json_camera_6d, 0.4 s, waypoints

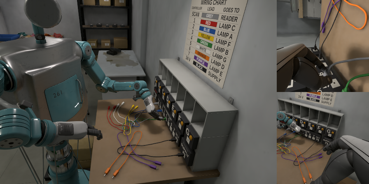R -192 151 561, -9 52 85, 97 -16 19, 96, tips 15 -12 123, 21 106 124, 4 106 125. L 123 152 1022, 65 68 34, 1 -46 89, 6, tips 15 -32 124, 15 -60 126, 7 -45 63. Base. Camera 692, 3 -89 -46
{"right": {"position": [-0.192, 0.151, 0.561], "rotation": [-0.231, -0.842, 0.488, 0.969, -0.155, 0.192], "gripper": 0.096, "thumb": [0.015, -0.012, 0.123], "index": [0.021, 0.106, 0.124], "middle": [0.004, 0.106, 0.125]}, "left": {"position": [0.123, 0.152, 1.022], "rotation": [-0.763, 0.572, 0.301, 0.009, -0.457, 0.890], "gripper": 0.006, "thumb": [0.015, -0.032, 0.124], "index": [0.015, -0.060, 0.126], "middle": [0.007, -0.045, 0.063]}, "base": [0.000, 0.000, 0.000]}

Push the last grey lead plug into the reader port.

{"right": {"position": [-0.192, 0.151, 0.561], "rotation": [-0.231, -0.842, 0.488, 0.969, -0.155, 0.192], "gripper": 0.096, "thumb": [0.015, -0.012, 0.123], "index": [0.021, 0.106, 0.124], "middle": [0.004, 0.106, 0.125]}, "left": {"position": [0.108, 0.073, 1.094], "rotation": [-0.711, 0.696, 0.099, -0.321, -0.447, 0.835], "gripper": 0.000, "thumb": [0.017, -0.048, 0.119], "index": [0.018, -0.042, 0.119], "middle": [0.007, -0.045, 0.063]}, "base": [0.000, 0.000, 0.000]}
